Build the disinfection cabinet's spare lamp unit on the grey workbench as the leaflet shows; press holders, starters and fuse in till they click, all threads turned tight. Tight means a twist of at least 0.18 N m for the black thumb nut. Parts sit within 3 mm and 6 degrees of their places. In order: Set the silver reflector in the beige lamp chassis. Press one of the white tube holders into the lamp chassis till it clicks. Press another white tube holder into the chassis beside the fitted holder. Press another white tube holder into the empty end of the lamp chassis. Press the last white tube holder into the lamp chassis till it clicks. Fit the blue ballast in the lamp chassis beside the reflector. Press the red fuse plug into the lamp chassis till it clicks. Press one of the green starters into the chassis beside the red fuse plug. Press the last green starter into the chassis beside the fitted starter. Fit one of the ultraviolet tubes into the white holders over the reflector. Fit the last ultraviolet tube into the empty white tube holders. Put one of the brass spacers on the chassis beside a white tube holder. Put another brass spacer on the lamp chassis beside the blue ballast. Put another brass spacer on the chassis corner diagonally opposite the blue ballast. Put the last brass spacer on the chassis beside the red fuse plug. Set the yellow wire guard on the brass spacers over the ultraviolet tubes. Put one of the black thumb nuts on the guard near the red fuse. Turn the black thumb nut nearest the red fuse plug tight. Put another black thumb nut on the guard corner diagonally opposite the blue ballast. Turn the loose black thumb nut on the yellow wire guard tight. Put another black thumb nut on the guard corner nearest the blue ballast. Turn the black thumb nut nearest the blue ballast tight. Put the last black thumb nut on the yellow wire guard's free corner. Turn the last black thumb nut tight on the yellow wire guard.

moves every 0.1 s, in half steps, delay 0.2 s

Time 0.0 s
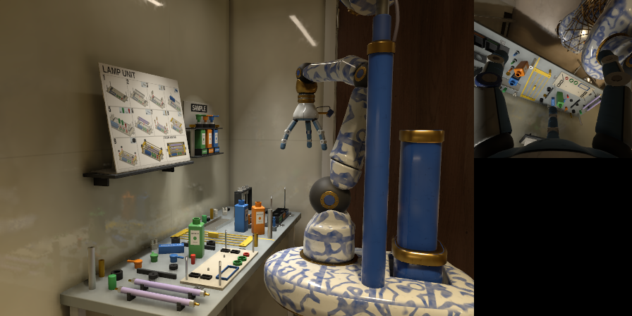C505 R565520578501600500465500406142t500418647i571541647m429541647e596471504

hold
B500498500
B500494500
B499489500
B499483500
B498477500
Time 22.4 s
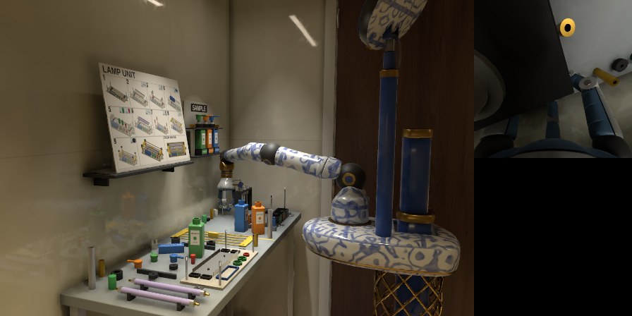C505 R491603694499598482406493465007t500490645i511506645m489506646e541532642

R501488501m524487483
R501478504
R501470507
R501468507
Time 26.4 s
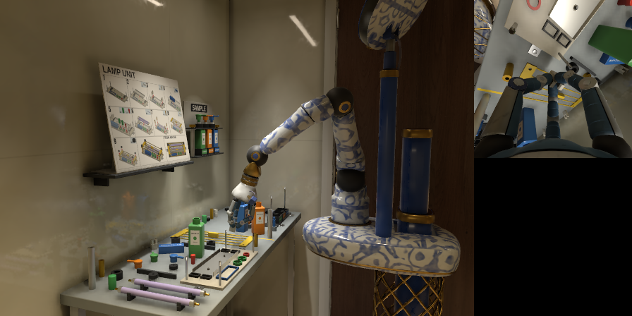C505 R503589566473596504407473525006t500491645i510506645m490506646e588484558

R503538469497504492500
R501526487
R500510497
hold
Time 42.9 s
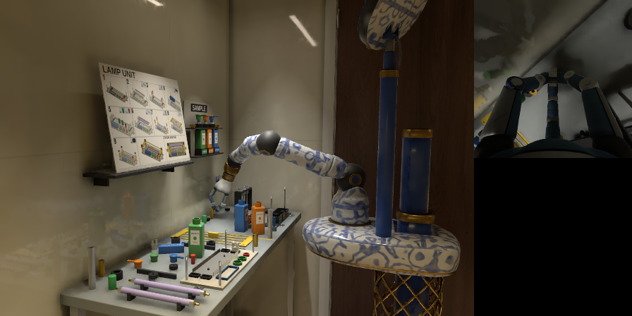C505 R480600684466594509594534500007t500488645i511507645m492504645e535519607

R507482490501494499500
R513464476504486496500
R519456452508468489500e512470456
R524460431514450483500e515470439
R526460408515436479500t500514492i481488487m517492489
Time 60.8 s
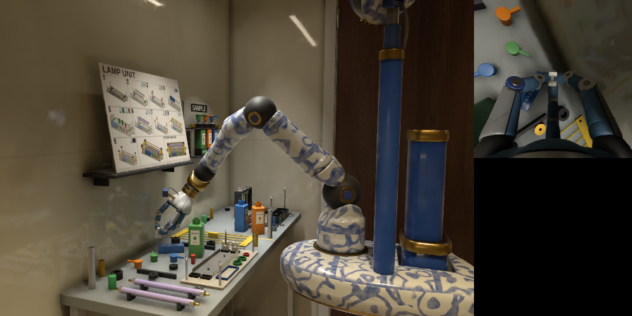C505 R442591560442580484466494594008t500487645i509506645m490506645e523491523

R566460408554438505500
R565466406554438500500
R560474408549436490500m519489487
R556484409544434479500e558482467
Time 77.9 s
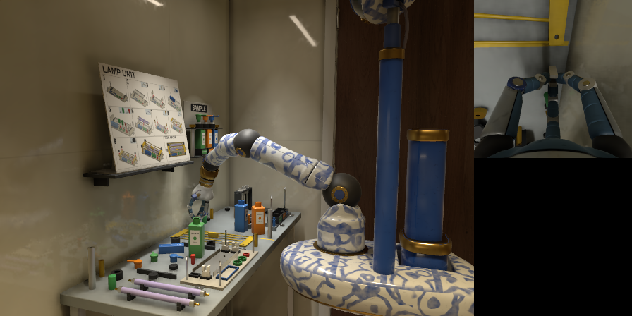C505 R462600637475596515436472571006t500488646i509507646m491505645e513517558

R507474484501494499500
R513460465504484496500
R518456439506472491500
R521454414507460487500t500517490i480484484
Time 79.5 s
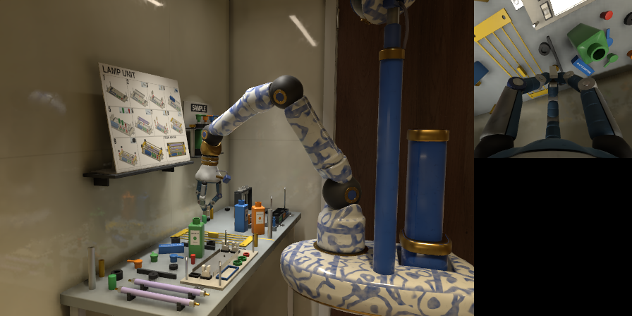C505 R477572566492600504406493466006t500489646i510506646m491505644e539479517

R498520374493466493500
R492532377494474494500e501504465
R490540380493480496500e491512460
R488550384494486497500
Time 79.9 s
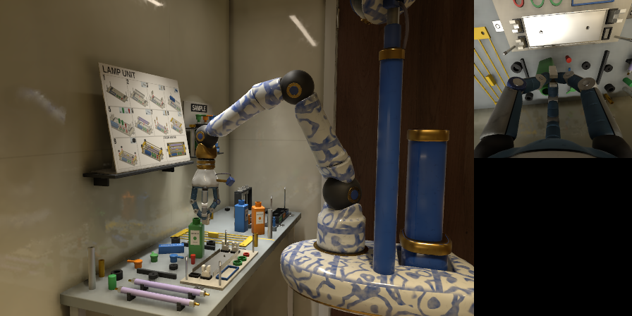C505 R478575540498600497419497441006t500489646i510506646m491505644e546476512

R487556388496492499500
R487556400499494499500
R488554415
R490552439t501520488i477481481
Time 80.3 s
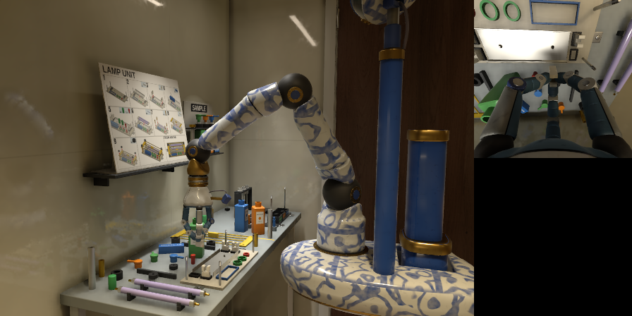C505 R475586516501600495425497434006t500489646i510506646m491505644e543479503

R494548463
R497534486
R500516497
Rt501518490i480482484m517491489
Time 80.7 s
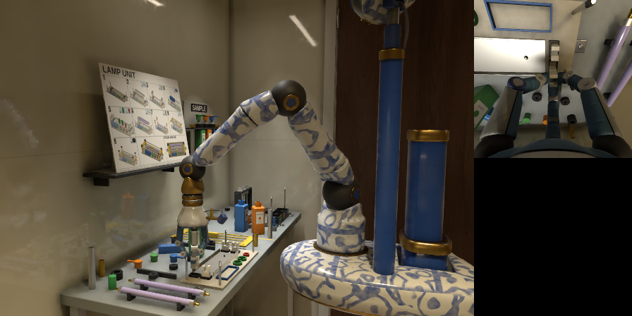C505 R474597504501600495426497433006t500489646i510506646m492505644e538484497

Rt501514492i484485488m512494493
Rt501515492
R499502501497500497500t501515492
R497506500496502493500t501515492e484512496
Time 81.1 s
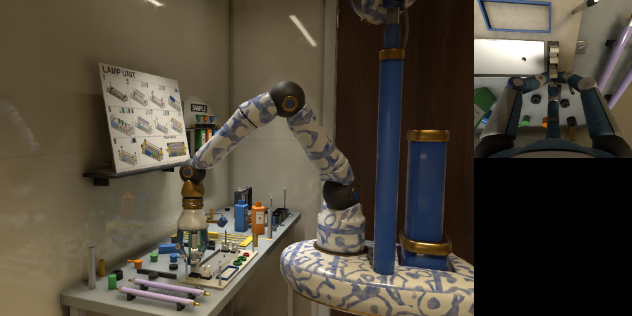C505 R474598504501600495426497433006t500488646i510506646m492505644e537485497

R497508500497502492500
R497506500
R500508500
R500510500
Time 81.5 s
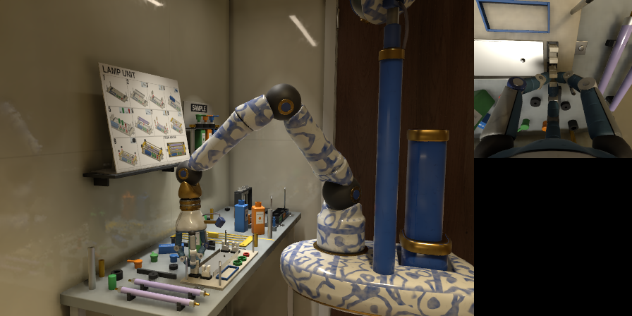C505 R473599504505600493425499434006t500488646i510506646m492505645e535487496

R500510500
Rt501517490i481483485m514492491
Rt501519488i479482482m516491489
Rt501521487i476481480m518489487
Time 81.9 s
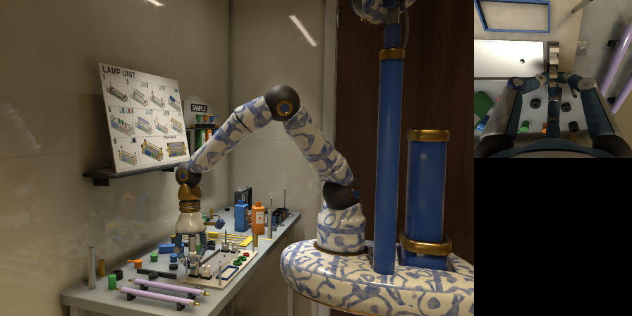C505 R473600504505600493425499434006t500488646i510506646m492505644e534488496

Rt501520488i477481481
R500506500t501520488
R500512500t501520488
R501516499
R501518499
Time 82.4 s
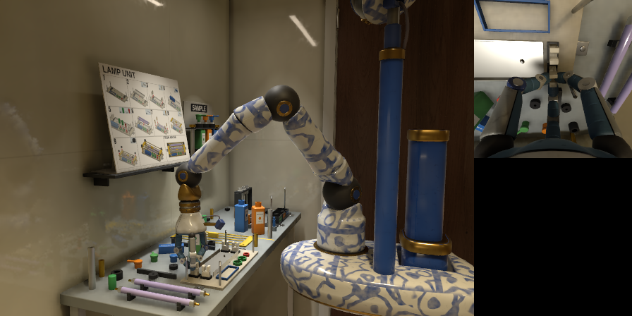C505 R473601504505600493425499434006t500489646i510506646m492505644e533488496

R501516499
R500518500
R500520500i475485481m521488484
hold
hold
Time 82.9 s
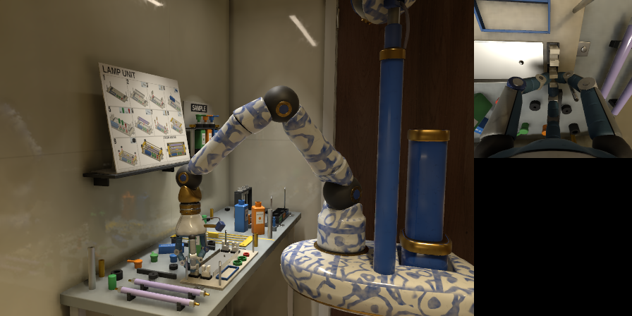C505 R473602504505600492425498434005t500489645i510506646m492505644e533488496

R500512500
R500504500
R500500500
R500496500
R501494501
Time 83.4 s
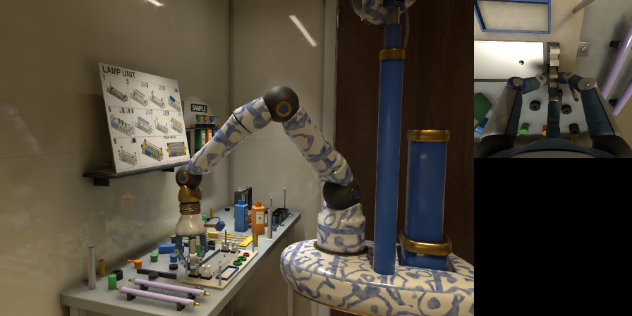C505 R473602504505600493425499434005t500489645i510506646m492505644e533488496

Rt500514493i481488488m514491491
Rt500515492i479487486m516490489
Rt500518490i477486484m519489487
R500498500t500515492i481488487m516491489
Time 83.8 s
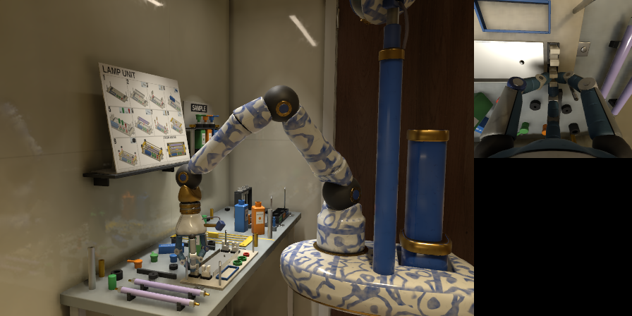C505 R473601504505600493425499434006t500489646i510506646m492505644e533488496

Rt500505498i493496497m506497497
R500500500t500499500i501500500m499500500
R500498500t500499500i501501500m499501500
R500494500t500498499i501501499m498501499
R500484500t500498499i502501499
R501474501500502500500t500495499i506503499m495503500
R506462500500512500500t500487500i511505500m489506502
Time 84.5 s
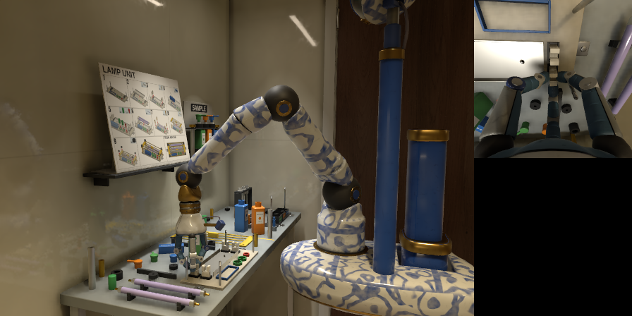C505 R473601504505600493425499434011t500486647i512508647m490506645e533488496

R508454500499528501500t500483500i514508500m484509502
R516454499499548501500t500482501i516509501m482510502e540476497
R520460497497564503500e544476493
R523464497496576501500e548474497
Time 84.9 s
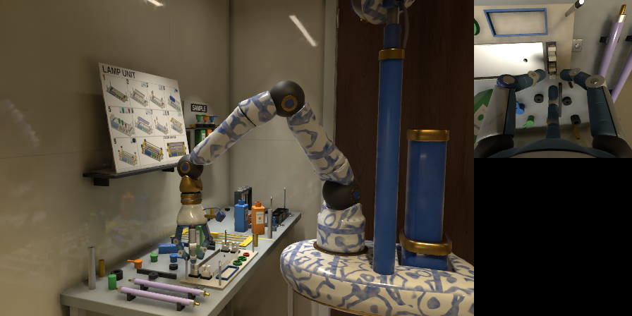C505 R474593504503600492419498441032t500474646i521512646m481511646e538484497

R523466500493582501500i503501500e548474503
R521466504492584503500e550476507
R518466507490582501500e547476510
R516468510489582500500e542480514
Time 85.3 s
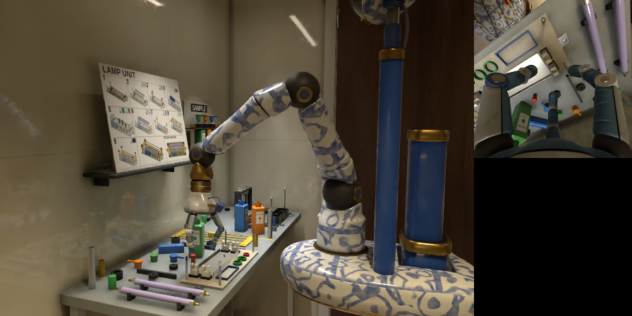C505 R478585504496599489401495491058t500463647i532519647m469518647e548478497

R511470514486584500500e541480515
R509472517483584500500e538482518
R506472523480582500500e535484521
R502472530477582500500e531486522
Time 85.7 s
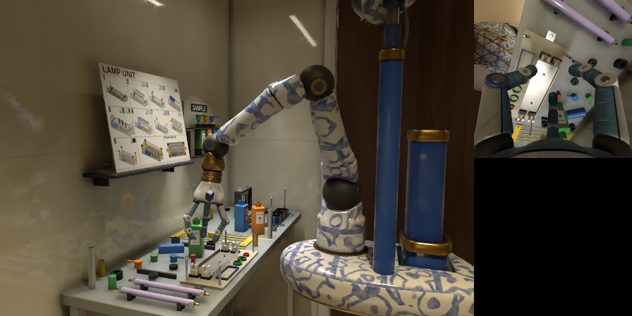C505 R481578506486598486413495550058t500463647i532518647m468519647e558474500

R496474535476580502500
R490476541475580500500
R486478545473580499500
R482480550469578497500e499500507
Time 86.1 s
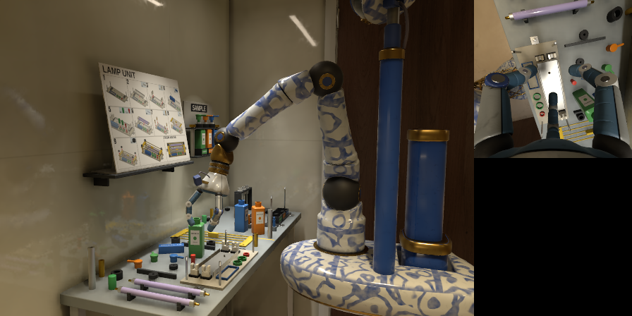C505 R481572511475595482456506590058t500463647i532518647m468519647e564471505

R478482554466578497500e489502500
R472484560466576497500e476506496
R471488564465576496500e465510493
R468496567465576493500e449518489
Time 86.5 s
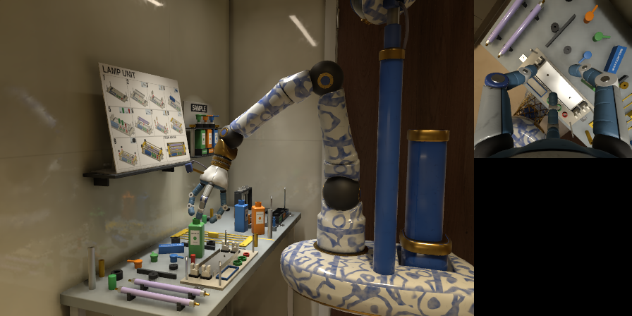C505 R478568522465591478512528595058t500463647i532518647m468519647e564470507

R462502567463574492500e436524488
R459510569463574489500e421534489
R456520569465574485500
R452536568469574478500
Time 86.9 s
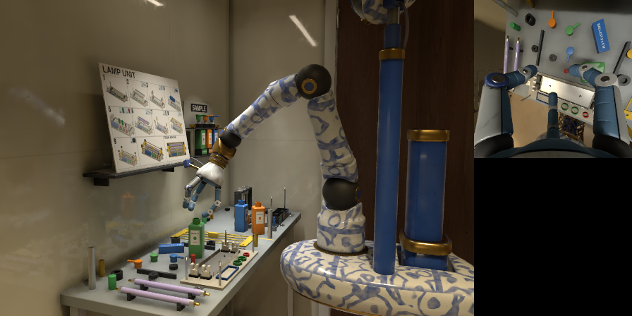C505 R471567535456587477560548564058t500463647i532518647m468519647e554474505

R448550567473574473500
R445566564480574469500
R447578560486570466500
R452580548494560469500e411594502
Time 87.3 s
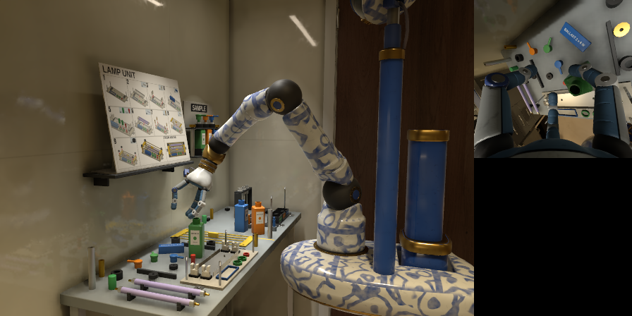C505 R461574550458588480589545511058t500463647i532518647m468519647e533485504

R461576537500548475500e429586500
R473562521501530484500e455562500
R484548510501516493500e473540502
R493526501
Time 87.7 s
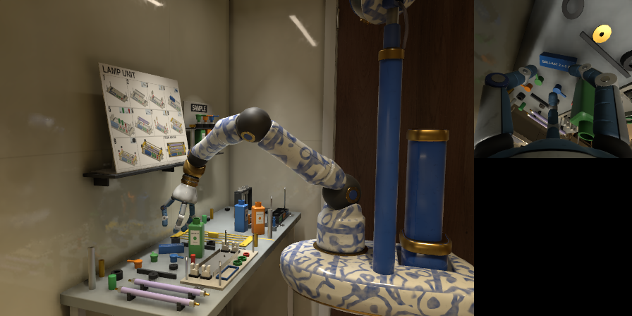C505 R451590561472595490592524468058t500463647i532518647m468519647e515504505

hold
R500500500
hold
hold
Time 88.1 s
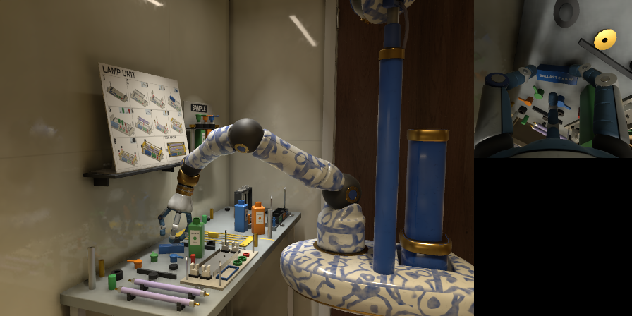C505 R449597562475596492590521461058t500463647i532518647m468519647e511509505

R500510500500498500500
R500522500503494500500
R499528501503494500500
R500526500501496501500
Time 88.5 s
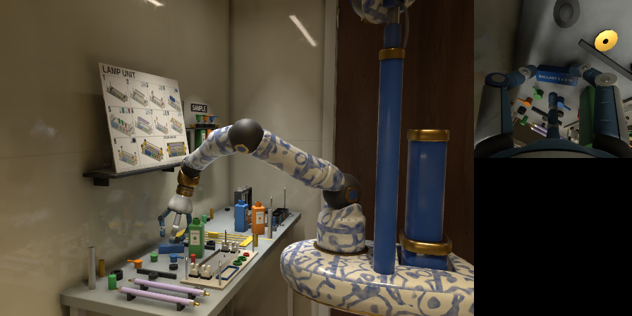C505 R449599562475596492590521463058t500463647i532518647m468519647e511510505

R500522500
R499518499
R497510500
hold
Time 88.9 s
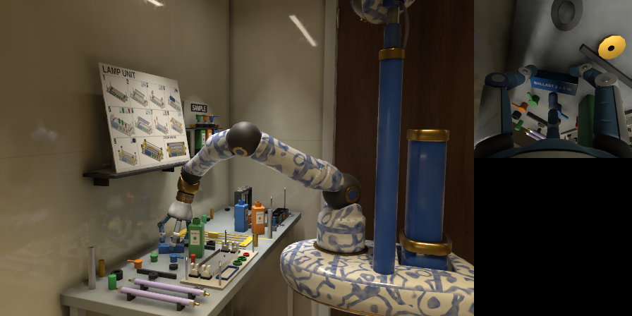C505 R449604562474596493591522465058t500463647i532518647m468519647e509512506

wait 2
Rt500505500i495498500m504497500
hold
Rt500505500i495498500m504497500
Rt500505500i496497500m504498500
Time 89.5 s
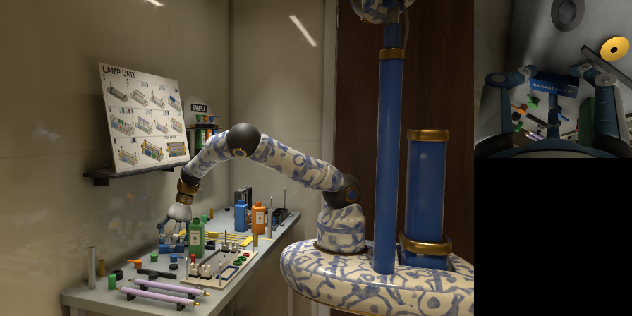C505 R449605562474596493591522465057t500464647i532518647m469518647e509512506

Rt500505500i496497500m504498500
Rt500505500i496497500m500501500
Rt500505500i496497500m499501500
Rt500505500i495498500m499501500
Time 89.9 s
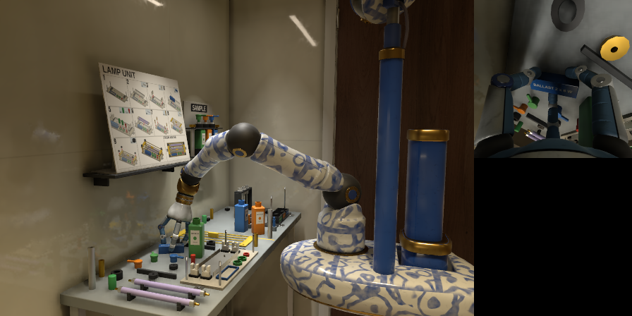C505 R449605562474596493591522465045t500471647i526515647m473516647e509512506

Rt500505500i495498500
Rt500505500i495498500
Rt500505500i495497500
Rt500501500i495497500
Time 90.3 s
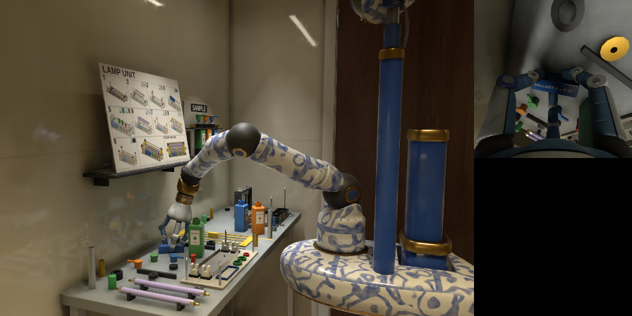C505 R449605562474596493591522465037t500477647i521512647m472516647e509512506

Rt500499500i495497500
Ri495497500
Ri494497500
Ri496498499
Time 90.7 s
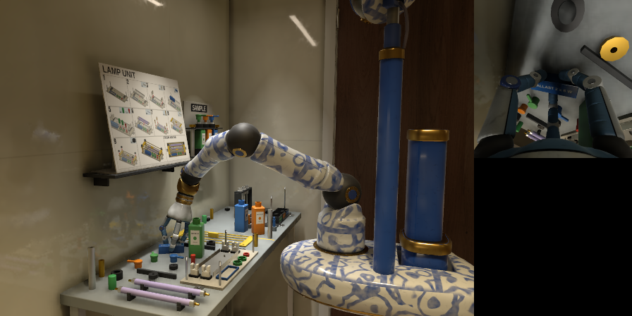C505 R449605562474596493591522465032t500479647i517509647m472517647e509512506

Rt500507497i491496495m509495497
Rt500513494i485492490m517490493
Rt500517492i480490486m523487490
Rt500512494i482492488
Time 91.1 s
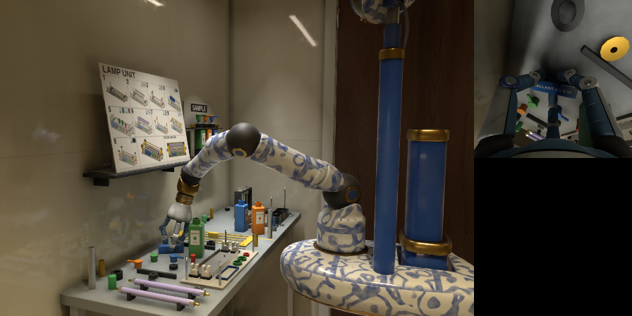C505 R449605562474596493591522465029t500479646i513506647m471516647e509512506

Ri485497492m522487490
R500494500i488500495m522485490
R501490499i487501495
R503486500
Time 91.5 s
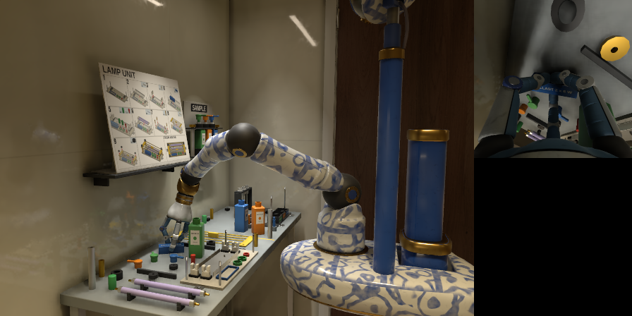C505 R449605562474596493591522465018t500488643i507498642m473517646e509512506

R503484500i487502494m520484490
R501482501
R501484501
R501490501
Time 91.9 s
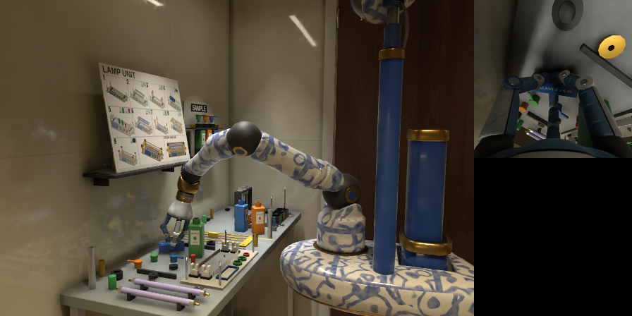C505 R449603562474596493591522465018t500488643i507498642m473517646e510511506

Rt500508496i487503494
hold
Ri486504495m520484490
R501488496501496501500
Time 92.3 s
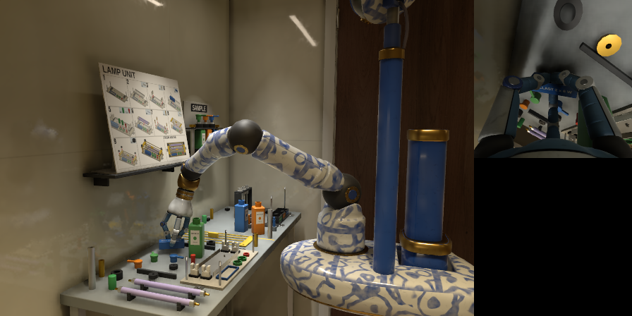C505 R449601562474596493591522465018t500487643i507498642m473516646e510510506

R506472489503490503500
R508462475510478507500i486505494e524474470
R510462453517462511500
R510466433526448514500
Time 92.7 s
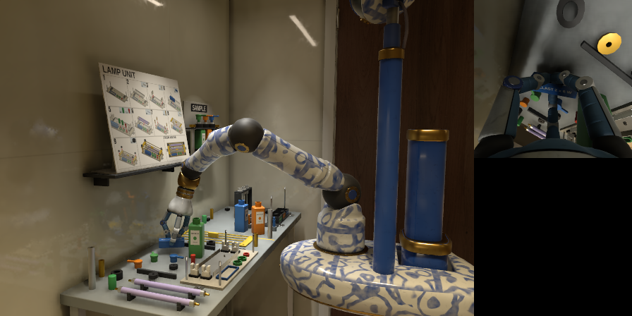C505 R449598561474596493592523468018t500488643i507499643m472516646e512508505

R512468425531438514500
R515470419535434513500i487497492m523488490
R515472419538432510500e570464443
R519476424542430505500e568474443
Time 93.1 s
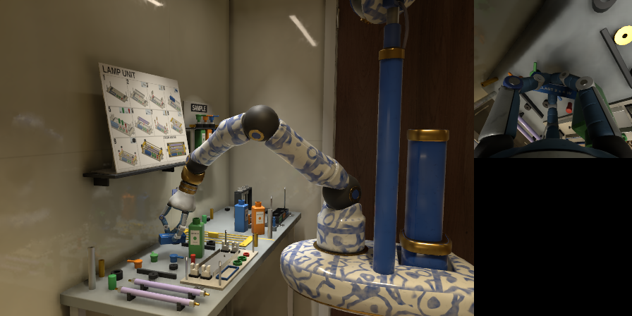C505 R451591549466594499594534507018t500488643i507500642m471515647e522499494

R521480428542432500500
R524484433544434493500i487499492m520485490
R527488442544434487500
R528490449542436480500
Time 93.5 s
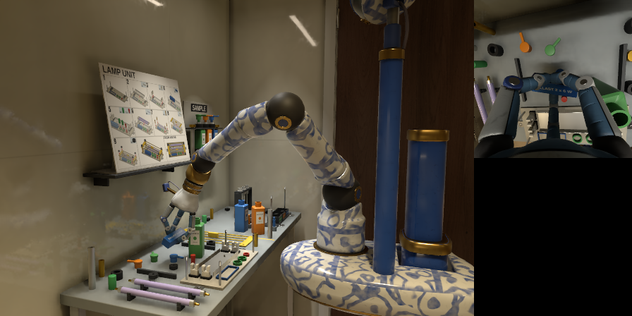C505 R455586533460591508575527560018t500488643i507498642m473517646e536493482

R532494456541438473500
R534498463539438469500e527522456
R535502467538438464500e520522463
R538504473534438460500i487500493m521485490e515516473
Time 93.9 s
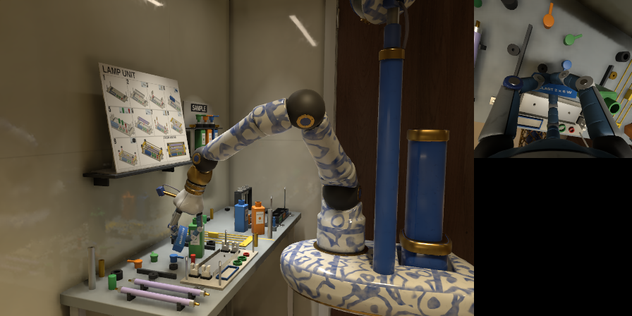C505 R461584522467592519540495592018t500488643i507498642m473516646e546493473

R539506477530438459500
R540508480525438457500
R541508481521438456500
R541508484515434456500
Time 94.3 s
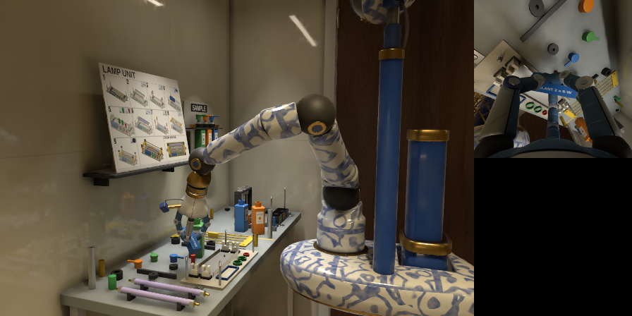C505 R469585517481593531490467594018t500488643i507498642m472516646e550496467

R542508486511432458500
R544510487507432459500
R541510487504430462500
R541508490500430463500t500508496i487501494m520485491
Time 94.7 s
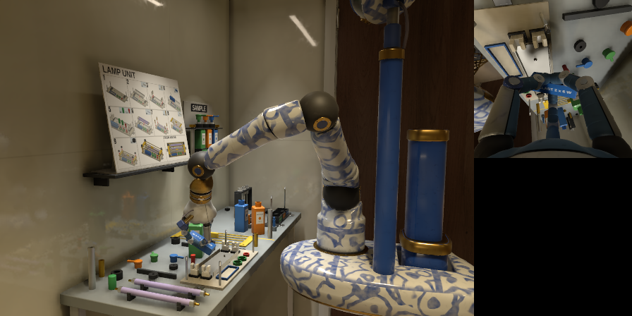C505 R478587513494593537439467572018t500488643i507498642m472516646e552494469

R541508490497428466500e511470531
R541510490496426467500
R541510487493426470500
R540510489491426472500
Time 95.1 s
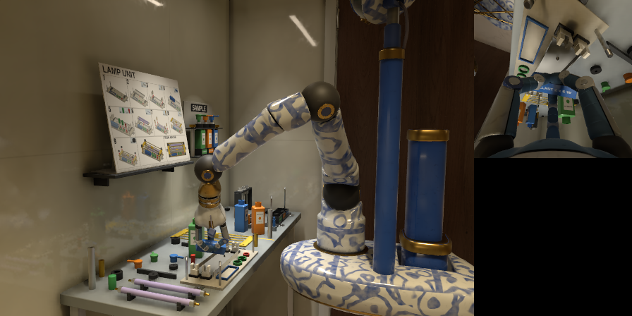C505 R487590511500593537405488530018t500488643i507498642m472516647e555487475

R540510491491426475500
R537512491491432477500
R531514491490440482500
R523522494493452487500
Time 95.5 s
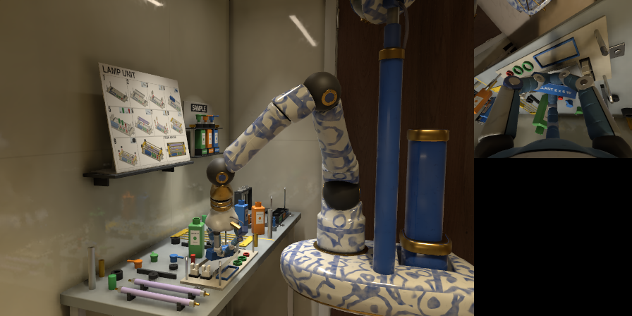C505 R495592509501595532403509475018t500488643i507498642m472516647e557480484

R517530497496470493500
R510526499499486496500
R503512500
hold
